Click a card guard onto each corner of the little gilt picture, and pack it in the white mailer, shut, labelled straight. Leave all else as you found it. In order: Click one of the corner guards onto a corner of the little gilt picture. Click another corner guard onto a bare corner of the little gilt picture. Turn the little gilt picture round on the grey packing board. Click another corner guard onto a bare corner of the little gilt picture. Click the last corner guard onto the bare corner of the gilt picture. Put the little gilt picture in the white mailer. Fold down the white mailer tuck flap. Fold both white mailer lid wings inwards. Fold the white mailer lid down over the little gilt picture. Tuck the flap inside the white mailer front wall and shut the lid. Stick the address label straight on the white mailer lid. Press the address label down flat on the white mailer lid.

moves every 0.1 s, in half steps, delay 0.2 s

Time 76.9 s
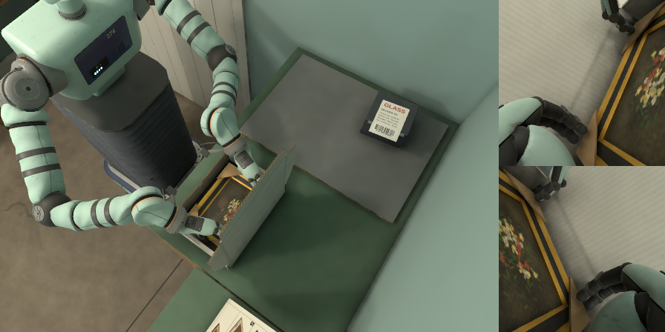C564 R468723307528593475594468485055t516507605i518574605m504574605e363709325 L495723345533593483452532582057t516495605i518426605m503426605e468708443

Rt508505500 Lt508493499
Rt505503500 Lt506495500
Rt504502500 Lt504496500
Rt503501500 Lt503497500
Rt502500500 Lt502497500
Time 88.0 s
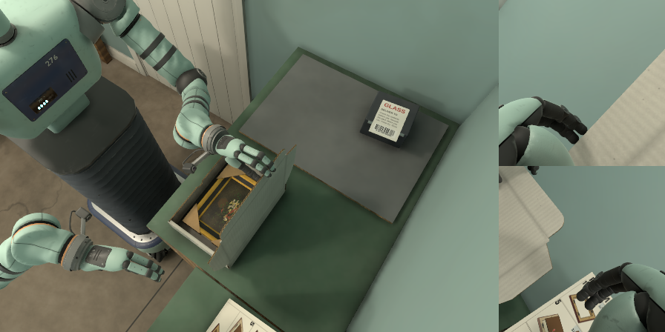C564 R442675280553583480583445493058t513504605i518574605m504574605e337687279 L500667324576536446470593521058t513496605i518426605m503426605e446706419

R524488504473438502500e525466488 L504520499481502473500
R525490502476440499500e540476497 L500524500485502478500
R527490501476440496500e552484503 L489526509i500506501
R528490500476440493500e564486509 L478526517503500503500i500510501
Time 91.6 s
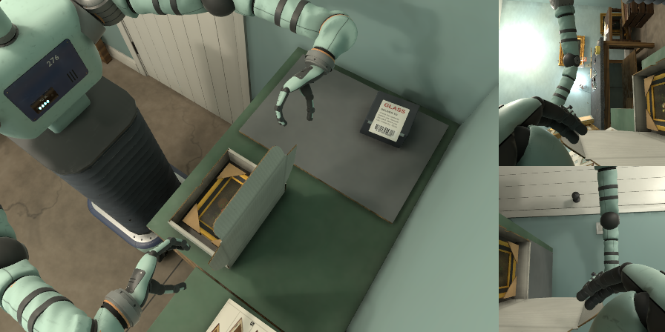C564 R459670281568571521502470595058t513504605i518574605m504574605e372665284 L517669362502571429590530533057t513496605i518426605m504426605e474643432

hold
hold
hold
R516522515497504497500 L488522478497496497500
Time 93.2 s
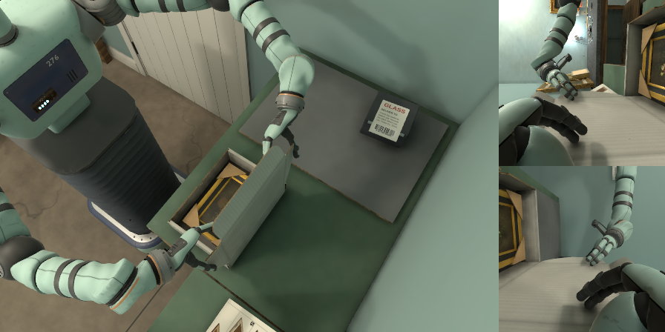C564 R474684293571570490538473588060t511502604i518574605m504574605e367683288 L510685343532569435571527564060t511498604i518426605m504426605e475648447

R495498534500534500500t503514500i500493500m499497500e487512499 L465494494499468499500t503496500m499499501
R501496542500522497500t502512501i500495500 L459494485500478500500t504495501
R506496545500510497500t502501500i500504500m500503500 L459496477500490500500t503494501
R516498541500504500500 L464496471500496500500t503493501
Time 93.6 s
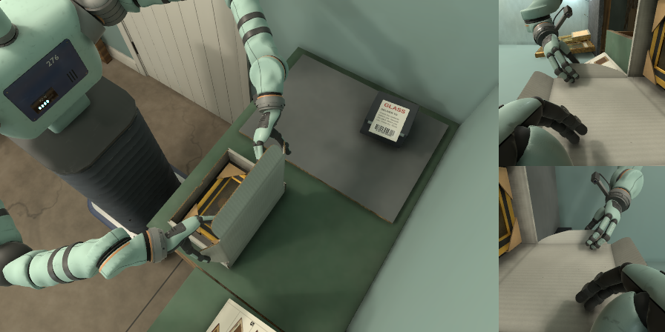C564 R473685298567569473559473576053t512504604i518569605m503571605e363685287 L505685343547569445553528580061t512500604i518426605m503426606e474639451

R519498532t502499500 L476496474t502492501
R500498492501494501500 L507498501500506500500t502490501
R475498457501490501500t503504501 L530498535500512500500
R449498473500488500500t503505501 L509498556500512500500t501492500
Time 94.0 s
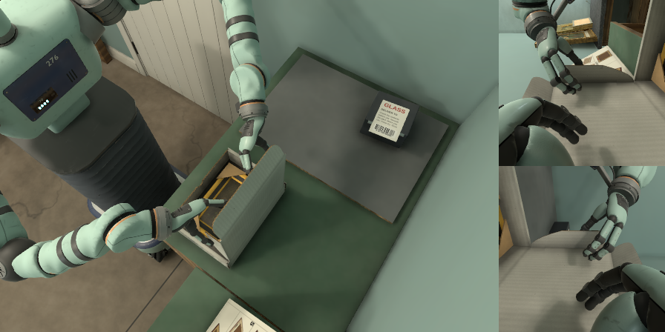C564 R475684305567569472560472575061t511500604i518574606m503574605e366685288 L499684338548569446551528581061t513499604i518426605m503425606e474637448

R434496502501494499500 L477496561499506501500
R435492507518522493500t500501500 L473490557489478514500t500498500
R446490495537550488500e452562521 L487488551476450530500t499500500
R464490479545564485500e478580548 L506488540471436539500t499504500
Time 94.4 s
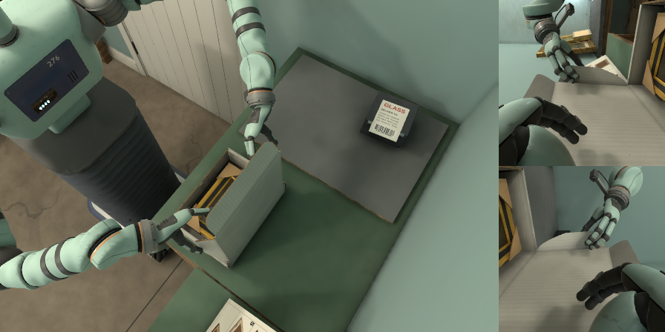C564 R465684300568569475558470576057t514505605i518574606m503575605e354688284 L500684350545569443553531579052t514491605i518426605m503425606e472640461

R480490466549572484500t499499500e504586573 L525490529470430543500t499505500
R485490461552574484500e527582593 L532492525467426543500e499516507
R485490461552576484500 L533490526468426542500
R482490464549578484500e555550604 L530488529468426542500
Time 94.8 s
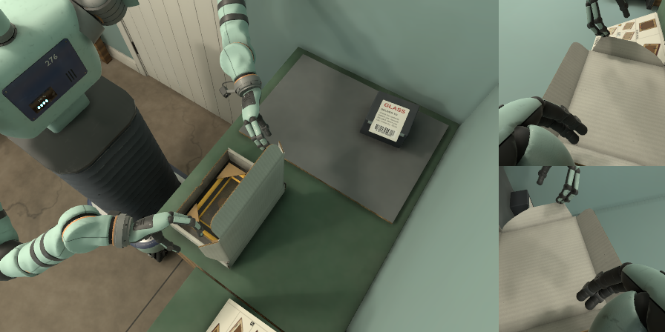C564 R457682295562571468578443525058t513504605i518574605m503575605e353706299 L502682358550572451497557582056t513494605i518426605m503425606e470640467

R480490464548576485500e549520567 L526486528470426540500
R482490466544566487500e537496525 L523488522474436536500
R487490471534552488500e530486504 L520488517479450527500
R491494483517530494500e518488498 L511492508489472514500
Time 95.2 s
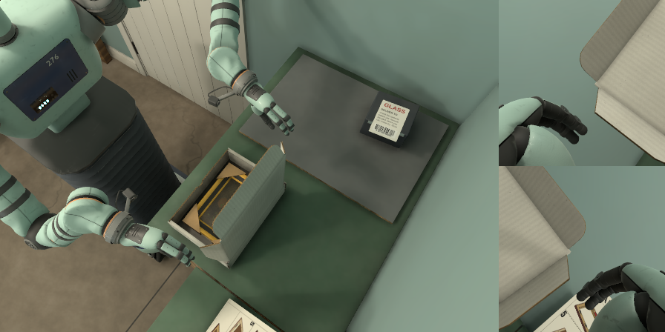C564 R453681286552578465566437459058t513504605i518574605m503575605e362712313 L509681365550578462439563549057t513495605i518426605m503425606e471643465

R496496496
R499496501500502500500
hold
hold
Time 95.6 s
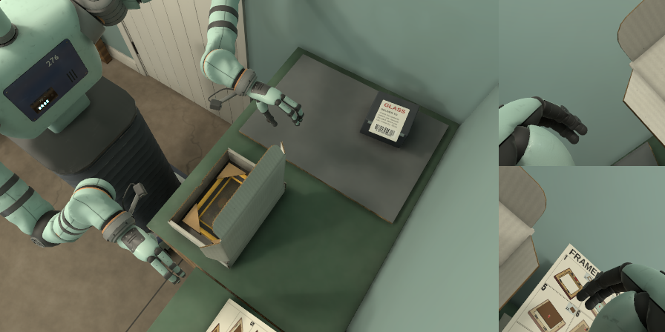C564 R452680283549580465554441440058t513504605i518574605m503575605e364710313 L512680367549580465426559532057t513495605i518426605m503425606e472643463

hold
L500494497
R499496499
hold
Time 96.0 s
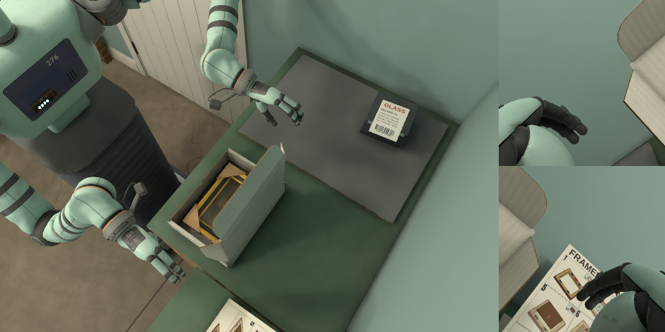C564 R452680283549580465554441440058t513504605i518574605m503575605e364710313 L512680367549580465426559532057t513495605i518426605m503425606e472643463

hold
R527496487501500501500t500501500i500499500m500498500e514478477 L519494474500498500500t499499500i500502500m500502500
R558496475t500503500i500496500m500495500e532460470 L539494448500498503500t499496500i500504500m500505500
R570496485501500501500e539456480 L533496434i500504500
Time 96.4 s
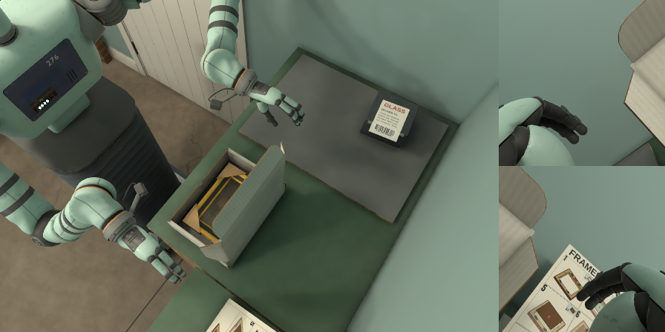C564 R453680283549580465554441440058t513504605i518574605m503575605e366708311 L513680366549580465426559532057t513495605i518426605m503425606e472644460

R567496506501500501500t500503500i500496500m500495500e541460489 L513496432501500501500i500505500m500505500
R544494526503498503500t500503500i500496500m500496500e532468495 L488494446501500501500t500497500i500504500m500504500
R522492538504496504500t500503500e521478495 L470492465503502503500t500497500
R513492535506488506500t500504500m500499500e513482493 L468492475503512508500t500499500
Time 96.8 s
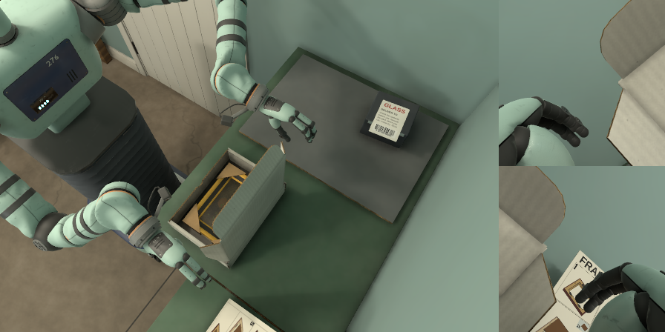C564 R468680282547582466555443439050t513507605i518570605m503569605e374700308 L519680352547581466425557532048t512492605i518431605m503431606e475645448

R513496527510478507500i500499500e507484487 L476496476504522513500t501491499i500507499m500504499
R513496518511472505500t501505500i500496500m500498500 L486496480503528511500t502483497i500512498m500506498
R509496511511470505500t502512499i500490499m500495500 L490496485503530511500t502500500i500499500m500499500
R507496510510468504500t501501500i500501500m500501500 L491496489502530513500
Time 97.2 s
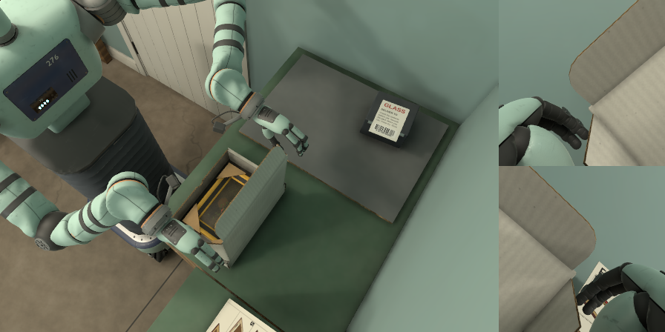C564 R472680289547585476565449444045t511510605i518568606m503567605e376697306 L513679346538585464425551543039t511487604i518436605m503435605e475643446

R504496507510470504500t502498500i500503500m500502500 L491494492500530511500t502510501
R503496508510470504500t502495500 L491496492500530508500t503507500
R503496508510470504500t503496500i500502500 L493498493502530510500e497474494
R503496508510470504500 L491498492500532511500e496464487
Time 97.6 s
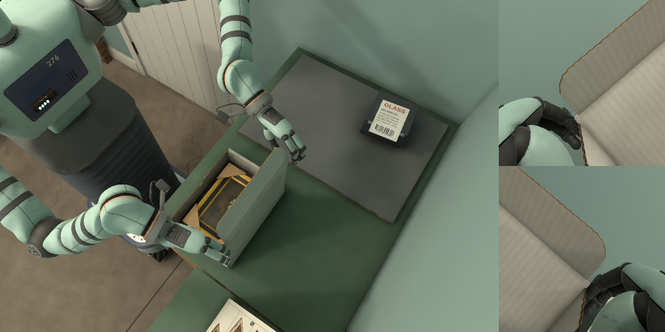C564 R474680291547588494579456457041t511513605i518566605m503567605e374694301 L511680343521588458433544560043t511488604i518434605m503433605e474640449

R504496507510470504500 L490498490500532511500t504501501e494454477
R504496507510470504500t504501500 L491496492502528510500t504500501e494462475
R502496507509472503500t505502500 L496494493500526508500t504498501e501502484
R503494508509472503500t505503500 L491494492500528508500t504497500e510548493
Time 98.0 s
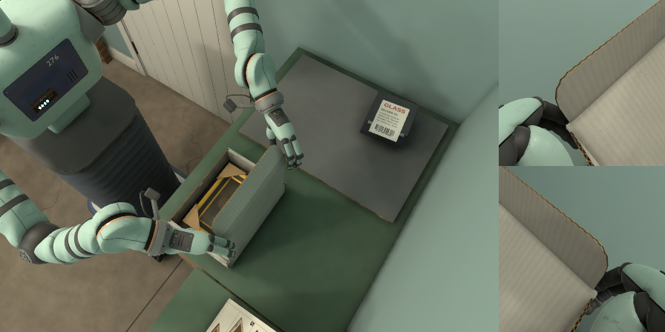C564 R476680294543590511588461474046t511509604i518567605m503567605e374689297 L510680341503590456446539575047t511492604i518433605m503433605e473631446

R504500510510472504500 L489498492502530510500t504496500
R506494508510472504500t505504500 L490494493500530511500t504495500
R503496508510472504500 L490496493499530510500
R499496507507482501500t505505500 L490494496499520507500t504494500
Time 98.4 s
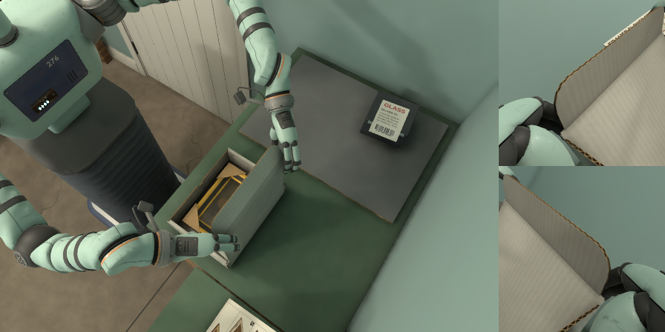C564 R477680295536590526593465492046t512509604i518567605m503567605e377684296 L509680340488590458461535585047t512492605i518433605m503433605e475643444

R496496504503494500500 Lt504494500
Rt505506500 Lt505493499
R497496503 Lt505493499
Lt505493499
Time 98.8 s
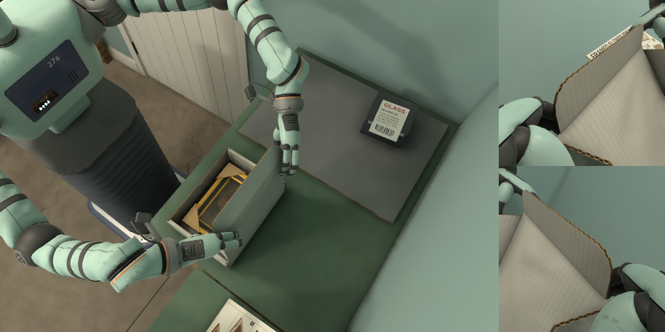C564 R477680296531589533594466501045t512510604i518567605m503567605e378682296 L508679339479589459470534589046t512492605i518433605m503433605e475647442

Rt504505500 Lt504493500
Rt504505500
hold
hold
